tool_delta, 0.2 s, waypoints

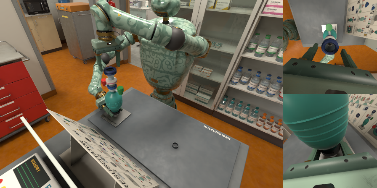R -133 575 582, 71 31 -64, -67 0 -74, 56. L -139 290 587, 0 100 -1, -82 0 -58, 75. Base. Camera 625, 1 61 79, 100 -2 0

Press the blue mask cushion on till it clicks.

R500500501500500500515 L500500500 B500500500
